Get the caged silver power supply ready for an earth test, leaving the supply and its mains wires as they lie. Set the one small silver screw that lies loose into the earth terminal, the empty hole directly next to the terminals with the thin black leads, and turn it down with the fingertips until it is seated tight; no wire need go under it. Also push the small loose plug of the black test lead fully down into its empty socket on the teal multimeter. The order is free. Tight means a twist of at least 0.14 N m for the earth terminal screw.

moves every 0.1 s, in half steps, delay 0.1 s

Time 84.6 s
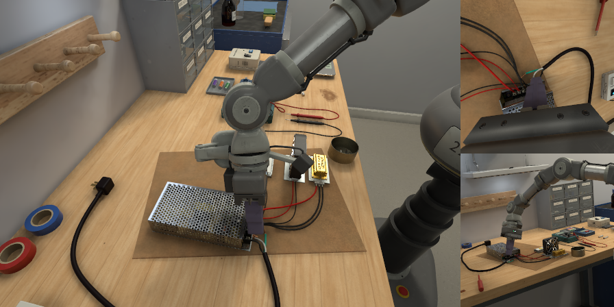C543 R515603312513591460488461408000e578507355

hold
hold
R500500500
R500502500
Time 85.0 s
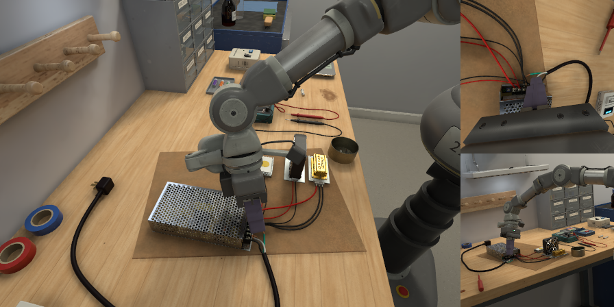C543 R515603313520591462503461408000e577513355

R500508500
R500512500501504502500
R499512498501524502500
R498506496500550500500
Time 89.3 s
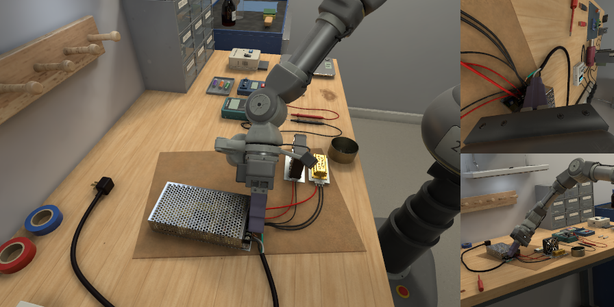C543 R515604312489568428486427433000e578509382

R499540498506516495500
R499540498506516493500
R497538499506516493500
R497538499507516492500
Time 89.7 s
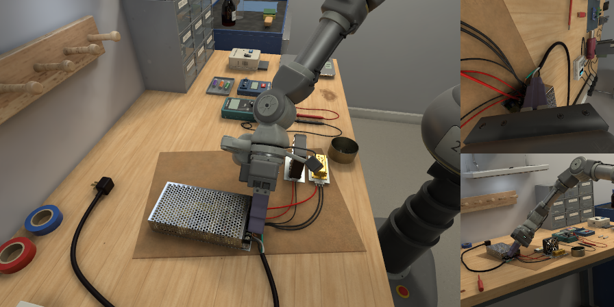C543 R514604312482568429480427435000e578508385

R497538499507518492500
R497538499506518493500
R499538498506518493500
R499538498506516493500
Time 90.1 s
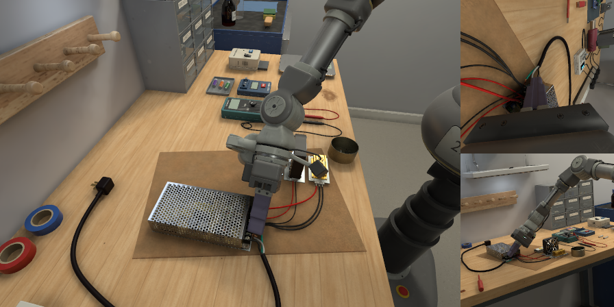C543 R514604312475568431474427437000e579507386

R499538498505516491500
R497538499503516492500
R497538499503518492500
R497538499504518494500
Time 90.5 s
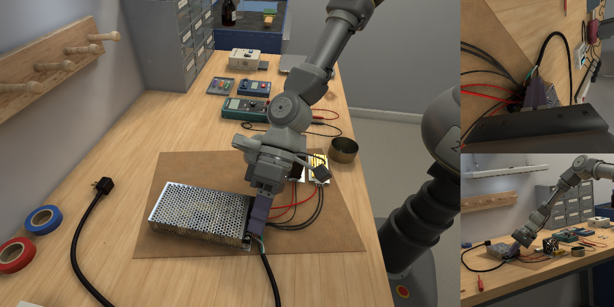C543 R514604312470568434468427440000e579506388

R497538499506518493500
R497538499505516491500
R499538498505512491500
hold
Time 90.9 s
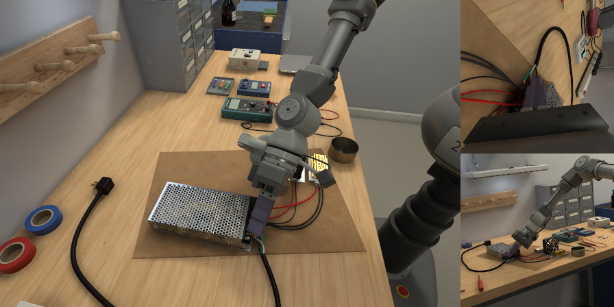C543 R514604312464569437463427442000e580507391

hold
hold
R500530500
R500520500
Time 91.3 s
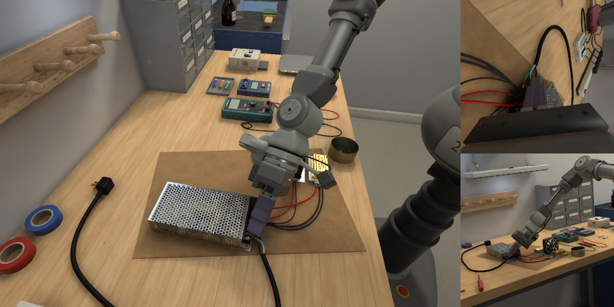C543 R514604312463569437462427443000e580507391

R499512498
R499502498
R499494498
R500488500
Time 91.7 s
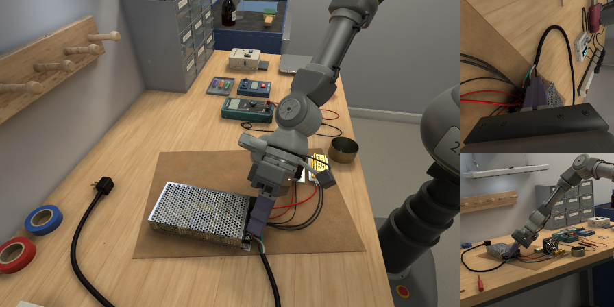C543 R514604312464570438460429442000e580505390

R500488500
hold
hold
hold
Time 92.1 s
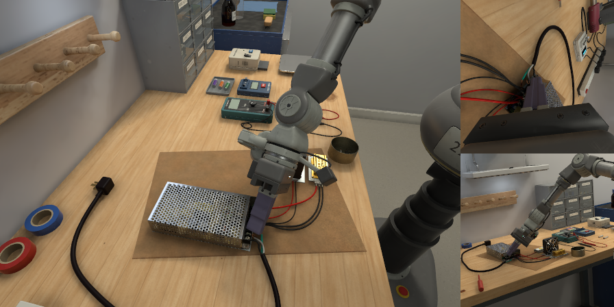C543 R514602312465571439459430442000e580502388

hold
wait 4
R505486502502496499540
R510472507503490497540
R520458515505484496540
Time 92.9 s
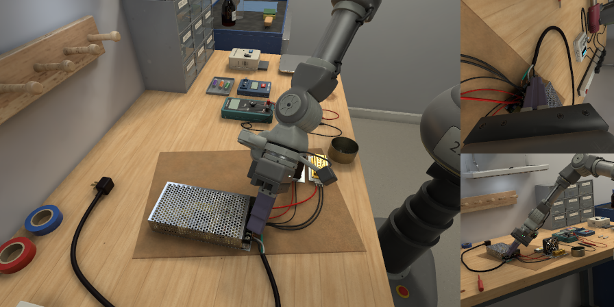C543 R514601312466571439459430441000e580502388

R530454526506482495540
R539442532506486495535
R546430534
R551420534
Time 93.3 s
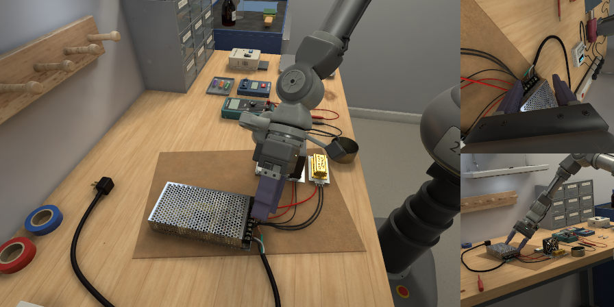C543 R519593316473574438463433436060e583491386

R551418534
R551420534
R547424531
R540436525
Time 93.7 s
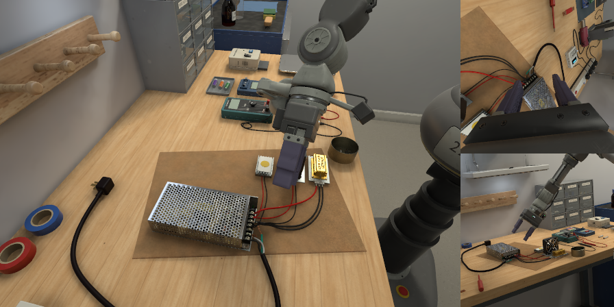C543 R527579322473574439463433435060e591476391

R532452521
R518472511
R509488505
hold
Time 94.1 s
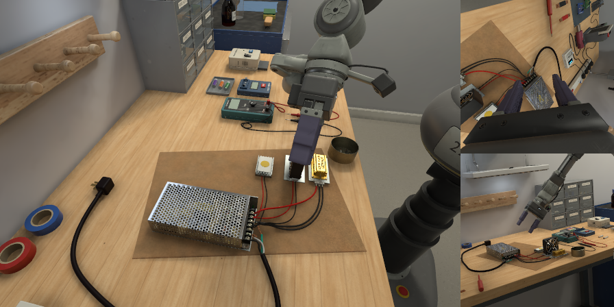C543 R532571325474574439463433435060e598467393

R502500499
hold
hold
hold
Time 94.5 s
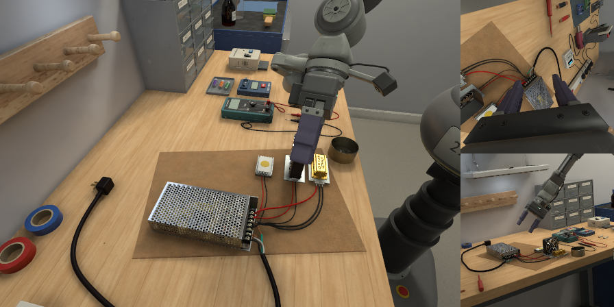C543 R533571325474574439463433435060e599467393

hold
hold
hold
hold
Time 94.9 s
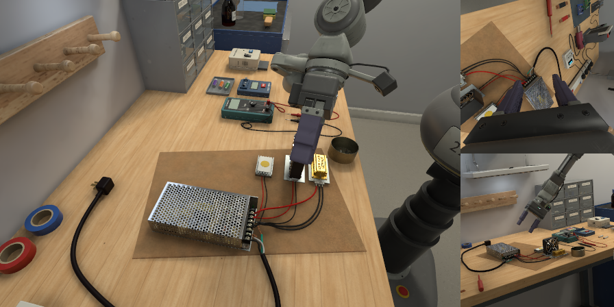C543 R533571325474574439463434435060e599467393

done
